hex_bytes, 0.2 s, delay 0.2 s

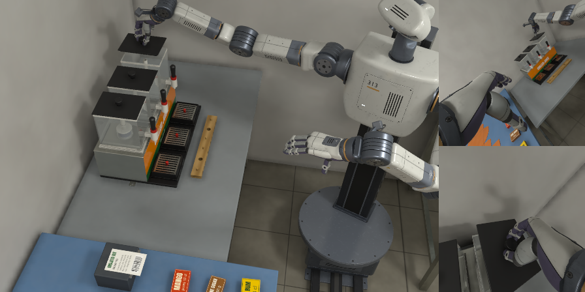R -305 1137 1655, -21 97 -14, -57 -1 82, 22, tips 15 27 124, 23 65 125, 7 64 125, -10 43 56, -22 42 51. L 252 1003 898, -31 93 19, 80 36 -48, 96, tips 15 12 123, 21 -106 124, 4 -106 125, -13 -107 122, -28 -104 102. Base. Camera 1527, 0 73 68, 100 -1 0

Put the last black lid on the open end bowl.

803807817800800800EBD800800800800800800800800800800800800800800800800800800800800800000800800800800800800800800800800800800800800800800800800
